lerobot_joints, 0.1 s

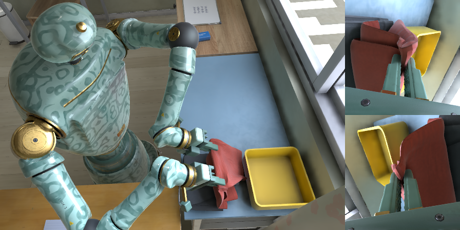R joints 59 31 -50 113 54 -85 -31, 604 -88 929, 71 34 -62, -55 -28 -79, 6. L joints 126 -8 -126 101 98 -99 77, 547 20 931, 71 33 -62, 56 26 79, 7. Torso joints 251. Base. Camera 601 -346 1695, -27 48 -83, 92 40 -6
{"right_j1.pos": 58.9, "right_j2.pos": 31.2, "right_j3.pos": -50.4, "right_j4.pos": 113.0, "right_j5.pos": 54.5, "right_j6.pos": -84.5, "right_j7.pos": -30.8, "right_grip.pos": 6, "left_j1.pos": 125.9, "left_j2.pos": -7.7, "left_j3.pos": -126.4, "left_j4.pos": 100.7, "left_j5.pos": 97.9, "left_j6.pos": -99.2, "left_j7.pos": 77.4, "left_grip.pos": 7, "t1.pos": 250.7, "forward.pos": 0.0, "left.pos": 0.0, "turn_left.pos": 0.0}

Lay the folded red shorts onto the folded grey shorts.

{"right_j1.pos": 57.8, "right_j2.pos": 32.3, "right_j3.pos": -50.3, "right_j4.pos": 114.6, "right_j5.pos": 53.9, "right_j6.pos": -84.6, "right_j7.pos": -30.0, "right_grip.pos": 4, "left_j1.pos": 124.9, "left_j2.pos": -8.5, "left_j3.pos": -126.1, "left_j4.pos": 100.8, "left_j5.pos": 98.6, "left_j6.pos": -101.7, "left_j7.pos": 79.9, "left_grip.pos": 5, "t1.pos": 250.1, "forward.pos": 0.0, "left.pos": 0.1, "turn_left.pos": 0.0}
